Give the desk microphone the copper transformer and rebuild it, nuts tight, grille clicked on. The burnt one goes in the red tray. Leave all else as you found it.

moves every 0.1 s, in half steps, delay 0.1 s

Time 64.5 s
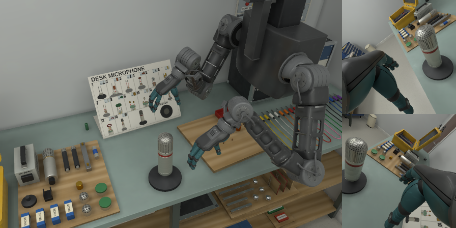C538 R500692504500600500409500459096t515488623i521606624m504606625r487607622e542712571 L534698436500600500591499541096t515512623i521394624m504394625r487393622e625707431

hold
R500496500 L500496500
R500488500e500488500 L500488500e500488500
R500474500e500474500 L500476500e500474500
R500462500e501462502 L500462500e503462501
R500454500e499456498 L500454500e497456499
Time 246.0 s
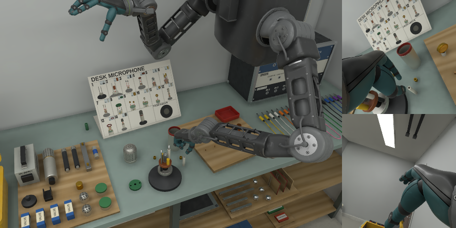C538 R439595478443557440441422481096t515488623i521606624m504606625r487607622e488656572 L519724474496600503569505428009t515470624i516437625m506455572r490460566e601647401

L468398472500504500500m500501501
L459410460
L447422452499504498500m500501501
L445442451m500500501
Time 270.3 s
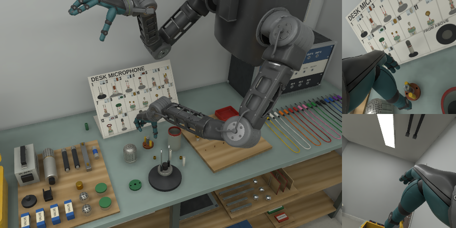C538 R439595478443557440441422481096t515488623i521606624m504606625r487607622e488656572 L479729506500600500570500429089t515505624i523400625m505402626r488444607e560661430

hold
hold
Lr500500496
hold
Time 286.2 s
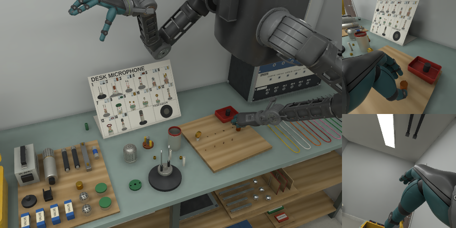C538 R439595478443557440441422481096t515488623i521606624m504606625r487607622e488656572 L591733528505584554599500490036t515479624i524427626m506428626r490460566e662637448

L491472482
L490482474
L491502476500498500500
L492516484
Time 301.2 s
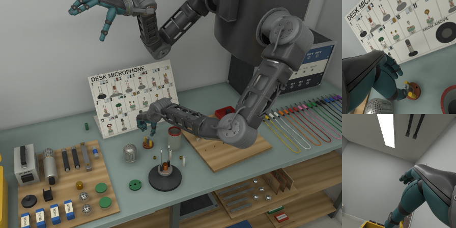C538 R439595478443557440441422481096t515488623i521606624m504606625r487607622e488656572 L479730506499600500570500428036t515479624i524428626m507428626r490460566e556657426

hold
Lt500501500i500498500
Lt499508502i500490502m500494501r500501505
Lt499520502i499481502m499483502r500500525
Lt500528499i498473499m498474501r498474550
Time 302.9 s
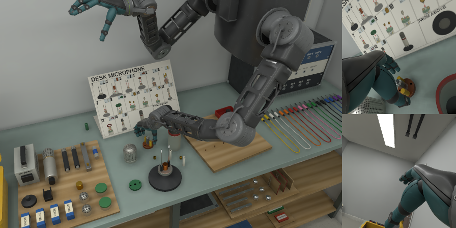C538 R439595478443557440441422481096t515488623i521606624m504606625r487607622e488656572 L479742507500600500568500427070t515495625i521411625m504409625r488410622e555659430

L500538500t500499500i500501500m500503500
L500520500t500495500i500504500m500503500
L499508498t500503500i500501500
Li500499500
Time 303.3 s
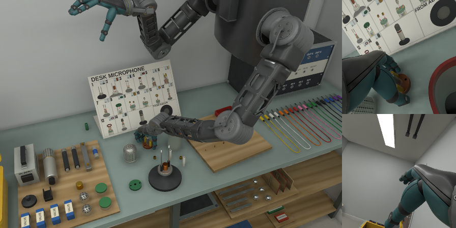C538 R439595478443557440441422481096t515488623i521606624m504606625r487607622e488656572 L479749506500600500569500427065t515492625i521413625m504411625r488411622e555661434

hold
Li500499500
Lt500496500i500505500m500505500r500505500
Lt500496500i500505500
Li500505500m500505500r500505500
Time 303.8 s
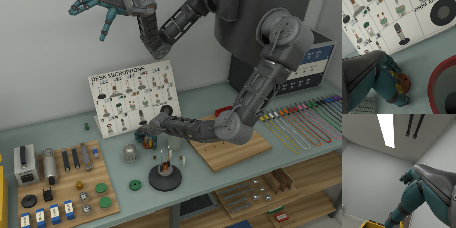C538 R439595478443557440441422481096t515488623i521606624m504606625r487607622e488656572 L479749506500600500569500427064t515493625i521414625m504413625r488413622e555661434

Lt500497500i500505500m500505500r500505500
Lt500497500i500505500m500505500r500505500
Lt500496500i500505500m500505500r500505500
Lt500496500i500505500m500505500r500505500
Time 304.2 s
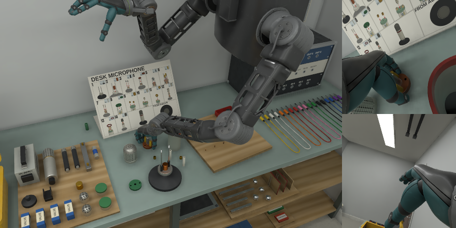C538 R439595478443557440441422481096t515488623i521606624m504606625r487607622e488656572 L479749506500600500569500427054t515489625i521420625m504419625r488420622e555661434

Lt500496500i500505500m500505500r500505500
Lt500496500i500505500m500505500r500505500
Lt500501500i501500500m500505500r500505500
Lt500497500i500502500m500501500r500505500
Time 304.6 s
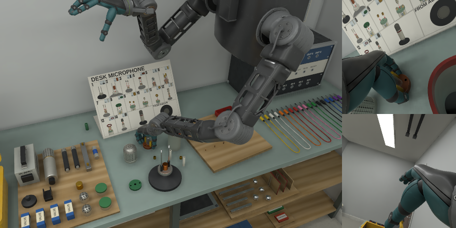C538 R439595478443557440441422481096t515488623i521606624m504606625r487607622e488656572 L479749506500600500569500427048t515487625i521424626m504424626r488426622e555661434

Lt500491499i500504499m500501499
Lt501484498i499508499m500502499
Lt501484498m500503499
Lt501484498i500510499m500506499r500502500
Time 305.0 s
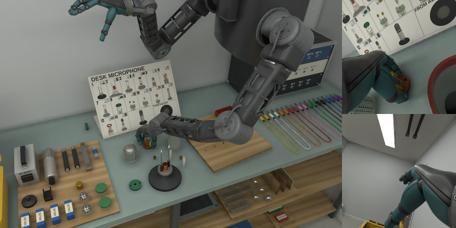C538 R439595478443557440441422481096t515488623i521606624m504606625r487607622e488656572 L479749506500600500569500427046t515485624i521425625m504424625r488430622e555661434

Li500510498
hold
hold
L500486500
L501466497
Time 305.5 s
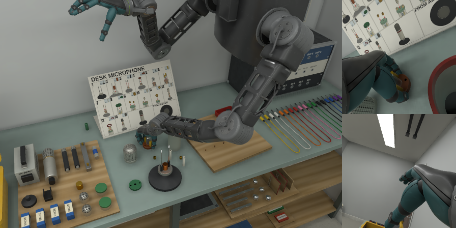C538 R439595478443557440441422481096t515488623i521606624m504606625r487607622e488656572 L479749506500600500569500427046t515485625i521425625m504424625r488432622e555661434

L504438488
L510420475
L517408461e517468432
L522408451500502500500
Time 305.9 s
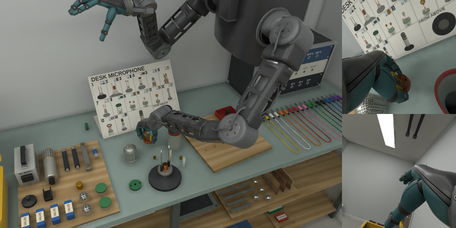C538 R439595478443557440441422481096t515488623i521606624m504606625r487607622e488656572 L480736503500600500569500427045t515485625i521425625m504425625r488432622e557658428

L525410441
L527414436
L530416433
L529420431499502498500
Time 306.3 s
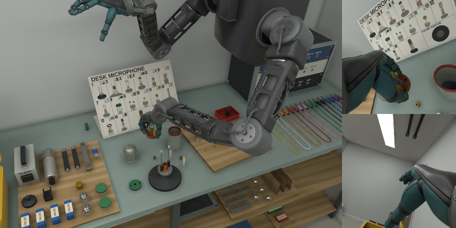C538 R439595478443557440441422481096t515488623i521606624m504606625r487607622e488656572 L485718491500600500568501427045t515485625i521425625m504425625r488432622e562650412

L531424426
L533428423
L536434420
L535440418
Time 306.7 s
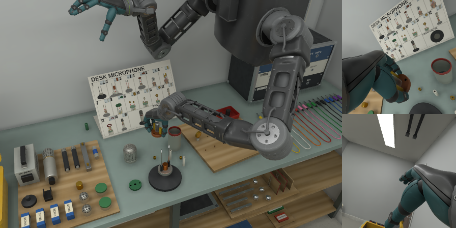C538 R439595478443557440441422481096t515488623i521606624m504606625r487607622e488656572 L492702476500600500568500426045t515485625i521425625m504425625r488432622e572640399

L534456421
L531476426500502500500
L522506446
L512530465
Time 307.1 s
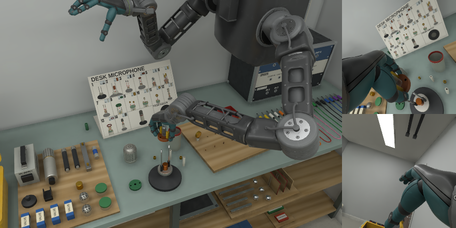C538 R439595478443557440441422481096t515488623i521606624m504606625r487607622e488656572 L498695460499600500567500426045t515485625i521425625m504425625r488432622e584629390

L505536485
L502528495
L500516500
hold
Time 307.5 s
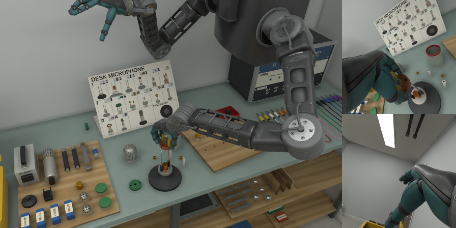C538 R439595478443557440441422481096t515488623i521606624m504606625r487607622e488656572 L500701457500600500567500426045t515485625i521425625m504425625r488432622e587629390

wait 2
L498502501
L496506501500502500500e491496499
L496510501
L497510499
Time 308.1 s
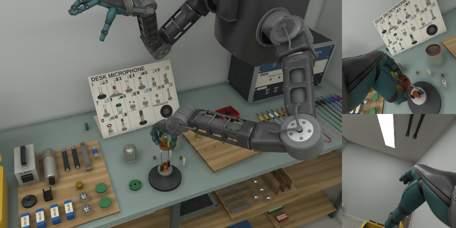C538 R439595478443557440441422481096t515488623i521606624m504606625r487607622e488656572 L499702458500600500566500425045t515485625i521425625m504425625r488432622e585629390

L499510498
L500506500
L500504500t500484498m501506499
L500504500
